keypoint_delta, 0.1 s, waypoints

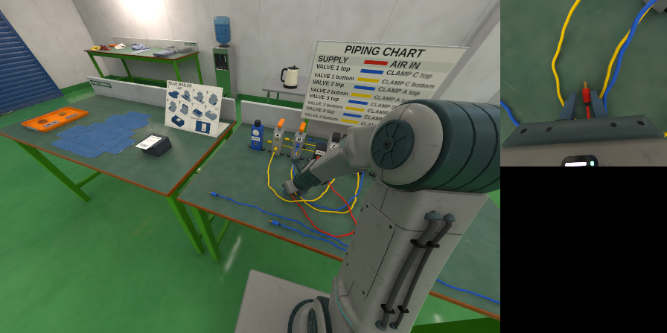R 172 585 464, -17 91 39, 91 0 40, 26. Base. Camera 607, 0 68 73, 100 0 0

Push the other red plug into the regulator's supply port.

R501508500498499500498499501 B500500500
